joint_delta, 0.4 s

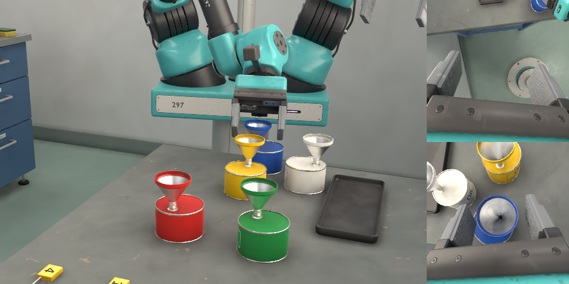R joints -23 53 119 -136 47 -32, 636 71 80, 77 0 -64, 1 -100 0, 71. L joints -3 5 126 -17 24 164, 506 309 278, 44 -21 -88, -47 -88 -3, 94. Camera 1622 102 382, -94 -11 -32, -12 99 3

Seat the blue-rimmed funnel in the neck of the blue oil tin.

R477457516578453445500
